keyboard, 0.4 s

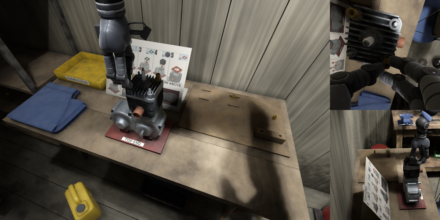R -120 301 405, -1 100 0, -17 0 -99, 0, tips 0 -12 175, 15 14 178, -15 1 174. Base. Camera 606, 0 74 68, 100 0 0

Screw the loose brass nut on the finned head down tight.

> d3 w3 e27 thumb 0 -13 6 index 0 14 5 middle 0 4 2
